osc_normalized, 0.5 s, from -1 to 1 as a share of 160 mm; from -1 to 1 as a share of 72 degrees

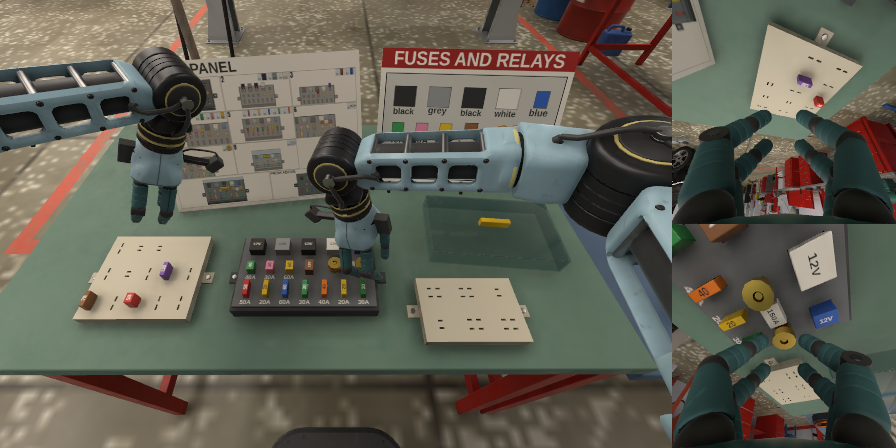R 414 -62 73, -12 -28 -95, 92 -39 0, 30, tips 18 -24 131, 19 23 131, -19 23 131, -19 -23 131. L 468 314 160, -17 47 -87, -94 -35 0, 25, tips 19 20 131, 19 -21 131, -19 -21 131, -19 20 131. Base. Head 0 52. Camera 130 1 543, 62 0 -78, 0 -100 0

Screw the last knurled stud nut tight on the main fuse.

[0.028, -0.002, -0.005, 0.002, 0.002, 0.249, 0.45, 0.000, 0.000, 0.000, 0.000, 0.000, 0.000, 0.000, 0.000, 0.000, 0.000, 0.000, 0.000, 0.000, 0.002, 0.000, 0.000, 0.000, 0.000, 0.56, 0.000, 0.000, 0.000, 0.000, 0.000, 0.000, 0.000, 0.000, 0.000, 0.000, 0.000, 0.000, 0.000, 0.000, 0.000, 0.000, 0.000]
